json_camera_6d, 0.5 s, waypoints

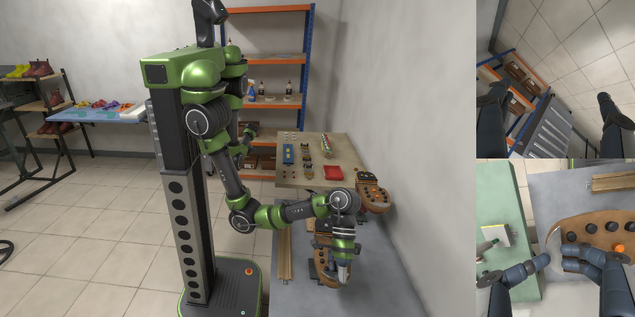R 293 349 760, 3 88 48, 16 -48 86, 13, tips 0 -16 129, 12 15 131, -12 15 131. L 49 -20 1737, 9 54 84, -78 56 -28, 126, tips 0 75 145, 12 -74 147, -12 -74 147. Base. Camera 1703, -3 -88 -48
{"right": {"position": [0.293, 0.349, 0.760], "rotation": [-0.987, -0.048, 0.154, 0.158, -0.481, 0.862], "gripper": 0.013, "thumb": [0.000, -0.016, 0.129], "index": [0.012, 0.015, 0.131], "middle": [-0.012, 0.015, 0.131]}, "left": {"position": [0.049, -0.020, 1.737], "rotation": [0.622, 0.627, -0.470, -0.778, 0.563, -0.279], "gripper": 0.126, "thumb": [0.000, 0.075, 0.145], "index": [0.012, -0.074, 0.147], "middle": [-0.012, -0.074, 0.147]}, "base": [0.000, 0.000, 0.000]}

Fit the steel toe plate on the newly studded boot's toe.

{"right": {"position": [0.293, 0.354, 0.762], "rotation": [-0.987, -0.047, 0.155, 0.159, -0.481, 0.862], "gripper": 0.000, "thumb": [0.000, -0.008, 0.124], "index": [0.012, 0.008, 0.128], "middle": [-0.012, 0.009, 0.128]}, "left": {"position": [0.049, -0.020, 1.737], "rotation": [0.622, 0.626, -0.471, -0.778, 0.563, -0.279], "gripper": 0.126, "thumb": [0.000, 0.075, 0.145], "index": [0.012, -0.074, 0.147], "middle": [-0.012, -0.074, 0.147]}, "base": [0.000, 0.000, 0.000]}
